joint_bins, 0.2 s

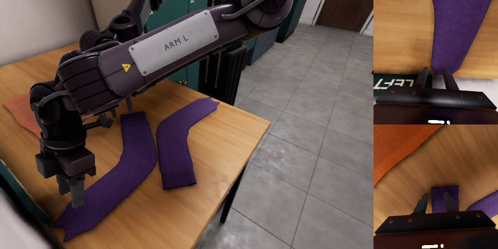R joints 5 -5 -41 78 36 -91 120, 383 -9 837, -9 -6 -99, -90 42 5, 40. L joints 33 15 -42 56 -30 -57 -109, 608 163 838, 32 10 -94, -15 99 6, 40. Torso joints 890. Base. Camera 584 472 1227, -53 -51 -68, -71 71 2

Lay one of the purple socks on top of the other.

127 120 137 112 123 144 125 93 135 121 119 104 141 144 122 92 128 128 128 128
